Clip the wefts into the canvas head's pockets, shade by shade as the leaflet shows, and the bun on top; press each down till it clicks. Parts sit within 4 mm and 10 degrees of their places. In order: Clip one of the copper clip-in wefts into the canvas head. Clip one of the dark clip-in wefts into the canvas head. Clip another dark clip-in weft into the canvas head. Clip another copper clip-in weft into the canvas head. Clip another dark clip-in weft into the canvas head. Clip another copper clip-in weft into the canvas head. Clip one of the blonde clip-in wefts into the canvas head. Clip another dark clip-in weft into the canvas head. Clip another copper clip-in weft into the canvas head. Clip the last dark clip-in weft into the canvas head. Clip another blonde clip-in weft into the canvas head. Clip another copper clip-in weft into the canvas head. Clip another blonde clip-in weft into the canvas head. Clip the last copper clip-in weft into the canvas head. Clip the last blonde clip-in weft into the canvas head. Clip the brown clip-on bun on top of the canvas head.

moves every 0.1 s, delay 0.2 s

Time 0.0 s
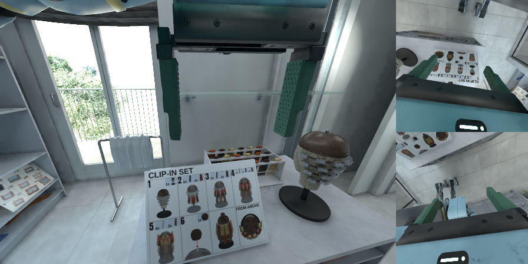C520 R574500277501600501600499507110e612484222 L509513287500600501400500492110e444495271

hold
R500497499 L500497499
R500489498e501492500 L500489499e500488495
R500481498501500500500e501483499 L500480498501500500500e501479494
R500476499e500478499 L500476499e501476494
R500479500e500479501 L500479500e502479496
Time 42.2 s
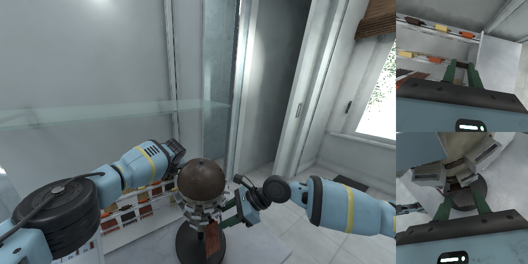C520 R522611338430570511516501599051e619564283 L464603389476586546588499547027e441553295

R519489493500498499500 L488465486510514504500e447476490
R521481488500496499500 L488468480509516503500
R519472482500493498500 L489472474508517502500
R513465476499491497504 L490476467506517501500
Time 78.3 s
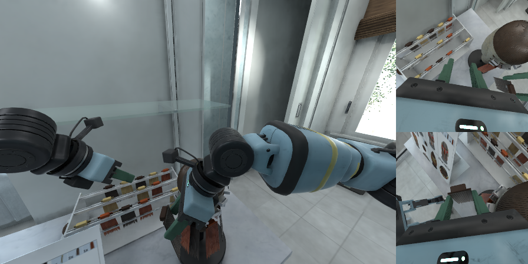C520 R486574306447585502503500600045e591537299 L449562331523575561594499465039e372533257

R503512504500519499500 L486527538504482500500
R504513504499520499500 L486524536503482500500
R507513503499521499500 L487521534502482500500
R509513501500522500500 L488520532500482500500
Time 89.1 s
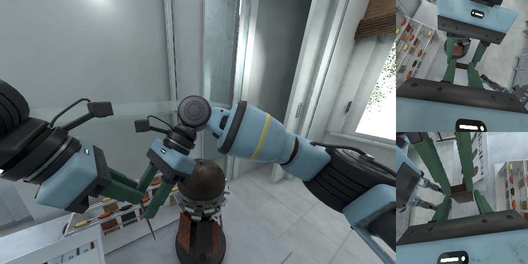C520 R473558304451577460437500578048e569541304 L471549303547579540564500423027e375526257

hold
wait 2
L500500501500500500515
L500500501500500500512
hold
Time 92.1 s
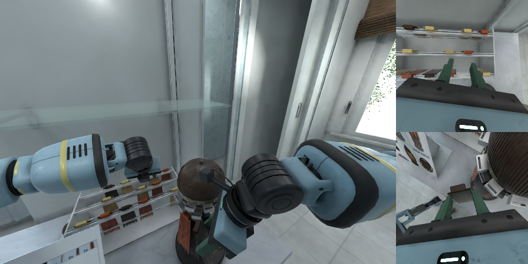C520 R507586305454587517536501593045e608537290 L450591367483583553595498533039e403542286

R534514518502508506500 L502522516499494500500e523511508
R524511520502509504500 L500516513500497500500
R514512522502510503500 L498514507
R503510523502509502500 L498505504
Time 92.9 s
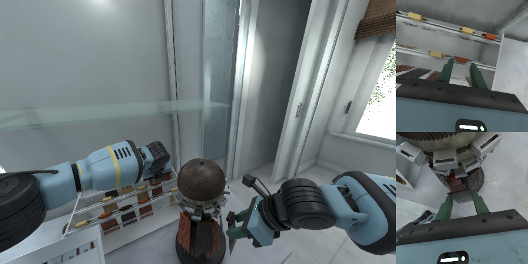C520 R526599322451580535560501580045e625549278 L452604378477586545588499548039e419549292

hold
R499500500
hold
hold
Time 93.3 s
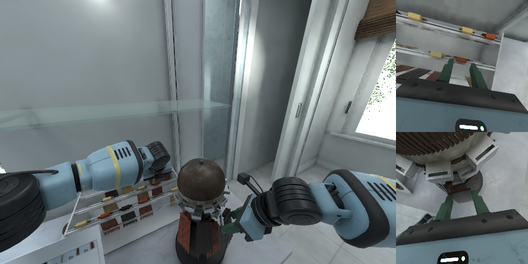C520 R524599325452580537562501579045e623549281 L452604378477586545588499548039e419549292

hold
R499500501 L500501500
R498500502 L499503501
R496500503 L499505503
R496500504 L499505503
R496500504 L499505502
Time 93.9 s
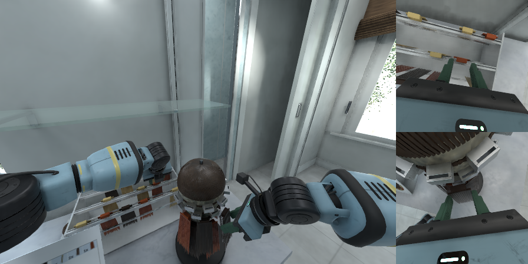C520 R524599325452580537562501579045e623549281 L452605378477586545588499548039e419549292

R496500503 L499505502
R496500503 L499505502
R496500503 L499504503
R496500502 L499504503
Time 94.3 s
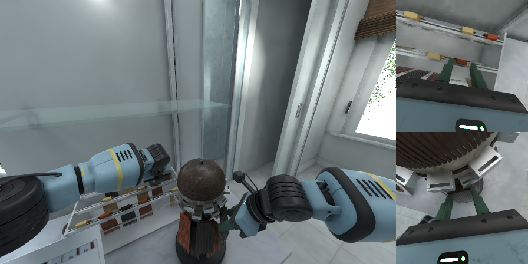C520 R522599327452580537562501579045e621549283 L451607379477586545588499548039e419551293

R498500502 L499504502
R499501501 L498505502
L498505502
R500502500 L499504502
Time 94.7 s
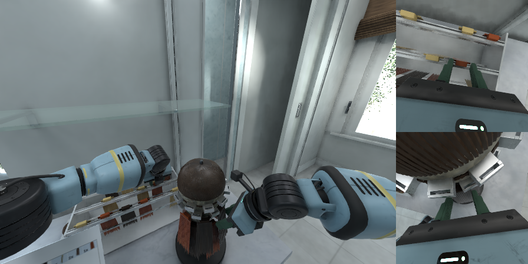C520 R521599328452580537562501579045e619549284 L451609380477586545588499548039e420552293

R500502500
R500503500 L500500500500500500476
hold
R500503500
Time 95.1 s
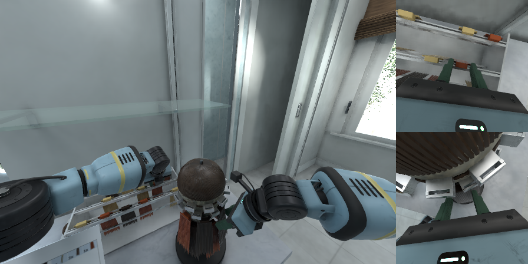C520 R521600328452580537562501579045e619550284 L450610381477586545588499548031e421553293

R500504500
R500505500
R500504500
R500505500
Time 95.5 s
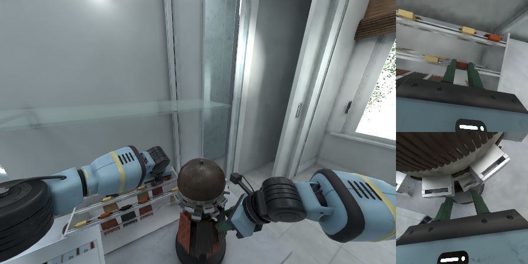C520 R521602328452580537562501579045e619550284 L450610381477586545588499548027e421553293

R500500500500500500500
hold
hold
hold
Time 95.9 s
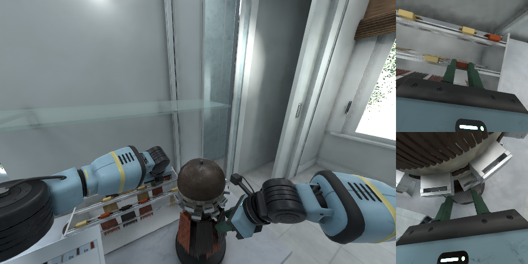C520 R520602328452579537562501579045e620551284 L450610381477586545588499548027e421553293

hold
hold
R500499501500500499514
R500499501500500499506
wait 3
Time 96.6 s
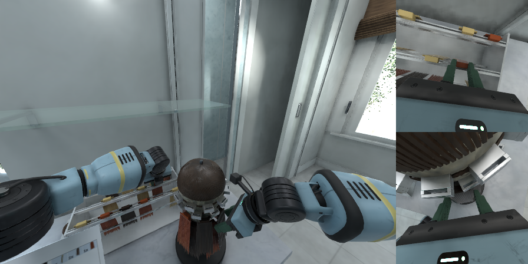C520 R520602328452580537562501579056e619551284 L450610381477586545588499548027e421553293

L500495500
L500489500
L499479500502501501500
L497471500504502502500
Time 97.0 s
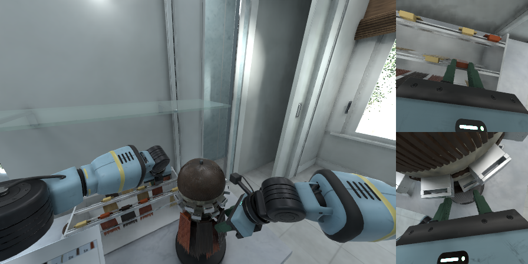C520 R520602328452580537562501579051e619551284 L450608381477586545588499548027e421553293

L495462497507505503500
L495460493509508504500
L495459486511510505500e468475486
R501500499 L496461479511513505500
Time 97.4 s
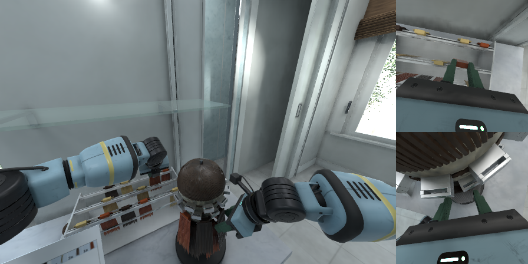C520 R520602328452580537562501579051e619551284 L449595380476581553590499543027e416547291

R505499496 L499466470509515503500
R509497493 L501471462506516501500
R512491487500497500500 L503474456502516500500
R514483482500494500500 L504476452499516500500
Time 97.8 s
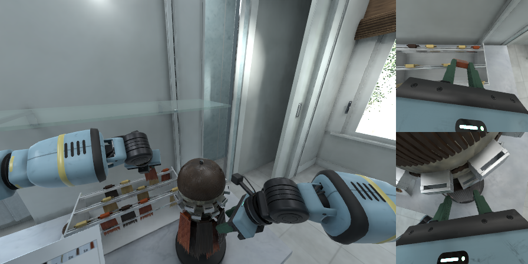C520 R522602327452580537562501579051e620551284 L448579369484571568597499524027e400537284

R510473479499489500500 L505478451496516500500e472486473
R503463478499484499503 L506478450494516500500
R491454479499479498500 L506476452494517500500
R479449480499475498500 L507474454494518500500
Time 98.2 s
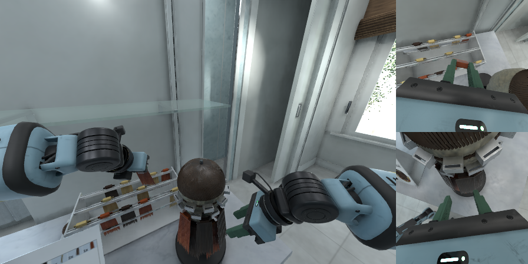C520 R526592319448580530552501586052e626548277 L450568348501572570600499500027e385532272

R467450483499473499500 L507472457495518501500
R459455486499472499500e463477528 L508472461496518501500
R455461491500471499500e456480531 L510473465497519501500
R455466496500472500500e451485530 L511474469497519500500
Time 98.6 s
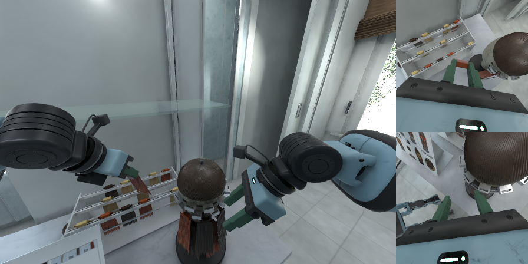C520 R516572311443582509517501599054e622540281 L453557328517576562597500474027e377528262

R459466502500472500500 L513478472497519500500
R465464506501473500500 L515481474498519501500
R470467506500475500500 L516487476498518501500e501495498
R473472505500478500500 L516492478497517501500e502495500
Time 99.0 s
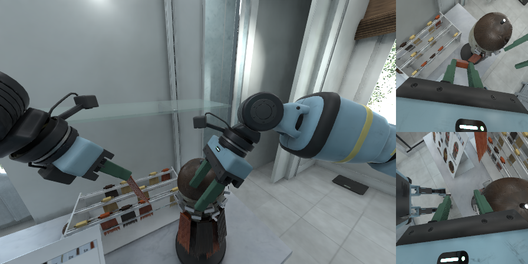C520 R498555310445582485474501597054e601532294 L458546315532578553586500448027e374526256

R473482502501481500500 L516498481497515502500
R472492498501485500500 L516503485497512502500
R475502495501489500500 L515508489497509502500
R480509493501493500500 L513510493498507502500
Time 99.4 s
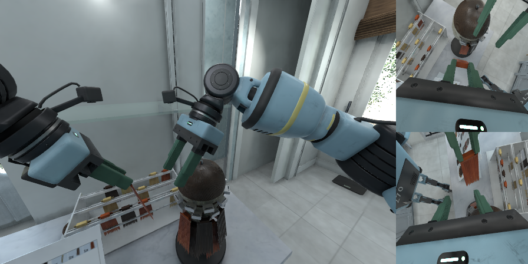C520 R486545311453582468445501583054e579529300 L465544306541581541571500430027e375524256

R487510494500497500500 L509510496499505501500
R493508497500499500500e496499500 L506507499
R497504499e498498500 L503503500500501500500
R499501499500500500500 L501501500
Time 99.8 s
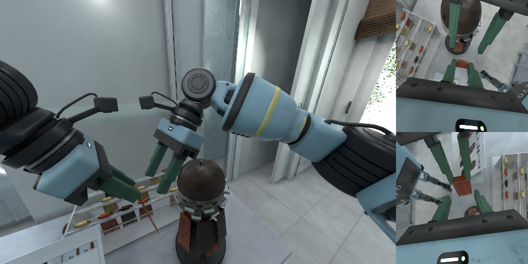C520 R478548309457583464437500578054e569530301 L470548303543583535564500423027e377525260

hold
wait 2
R498504498
R495509495
R493513494500501499500
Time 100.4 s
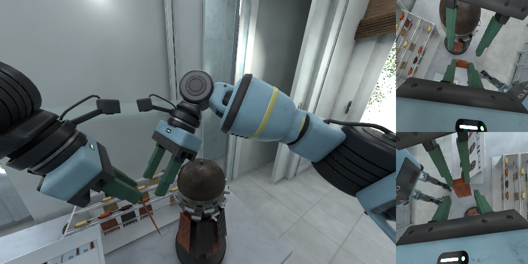C520 R478549308457583464437500578054e569530301 L471548303543583535564500423027e377525260

R492513494
R494511495500500500500
R495509496
R497507497
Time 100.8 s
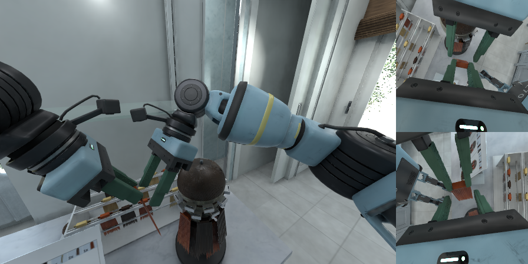C520 R475554306457583465438501578054e568532302 L471548303543583535564500423027e377525260

R498504498
hold
hold
R500500500500500500479
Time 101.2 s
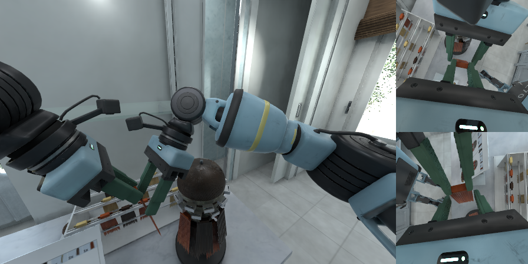C520 R474557305457583465437501578054e567533302 L471548303543583535564500423027e377525260

hold
hold
hold
hold
